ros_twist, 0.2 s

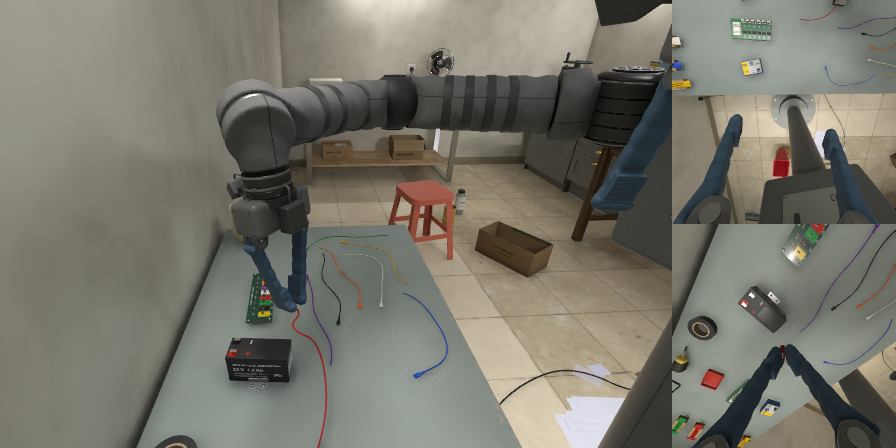R 588 -236 152, -9 13 -99, -82 -57 0, 5. L 339 27 359, 0 0 -100, -40 -91 0, 124. Camera 656 181 492, -27 -84 -46, -95 31 1

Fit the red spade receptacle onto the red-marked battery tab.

right_twist: {linear: {x: 0.075, y: -0.004, z: -0.055}, angular: {x: 0.00, y: -0.03, z: 1.07}}
right_gripper: {position: 0.005}
left_twist: {linear: {x: 0.000, y: 0.000, z: 0.000}, angular: {x: 0.00, y: 0.00, z: 0.00}}
left_gripper: {position: 0.124}
